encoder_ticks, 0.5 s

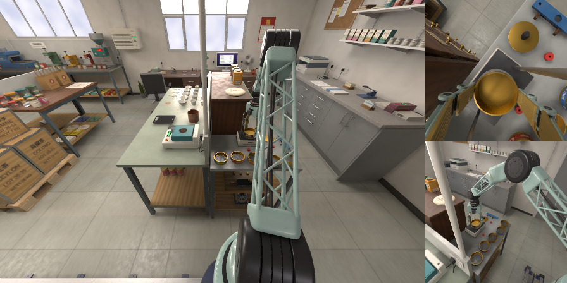R joints 52 54 79 0 48 -132, 597 -734 115, 0 0 -100, -98 18 0, 104. Torso joints 224. Base. Camera 45 155 805, 59 -50 -63, -65 -76 0
2643,2661,2943,2048,2589,546,104,224,0,0,2048

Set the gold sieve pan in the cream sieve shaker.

2643,2664,2943,2048,2585,545,94,224,0,0,2048
